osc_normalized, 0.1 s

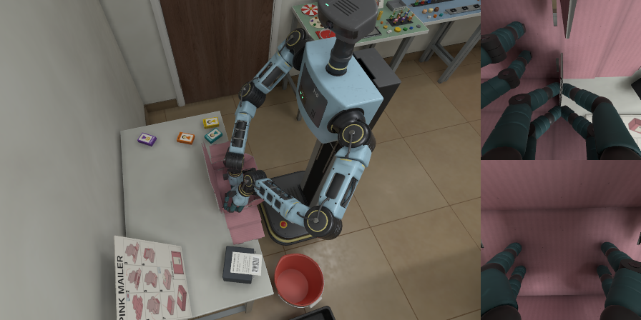R 418 57 815, 1 0 -100, 2 100 0, 106, tips 19 -60 131, 19 62 130, -19 61 131, -19 -60 131. L 472 171 871, 47 -1 -88, 3 100 0, 0, tips 18 6 130, 19 -6 131, -19 -4 130, -19 5 130. Base. Camera 542 646 2016, -13 -51 -85, -97 26 -1

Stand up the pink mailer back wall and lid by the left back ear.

[0.002, -0.001, 0.033, 0.000, 0.000, 0.000, -0.72, 0.000, 0.032, -0.003, 0.000, -0.034, -0.003, 0.000, -0.035, -0.002, 0.000, 0.033, -0.001, 0.001, 0.000, -0.007, -0.005, -0.001, 0.001, 1.00, 0.000, 0.000, 0.000, 0.000, 0.000, 0.000, 0.000, 0.000, 0.000, 0.000, 0.000, 0.000, 0.000, 0.000, 0.000]
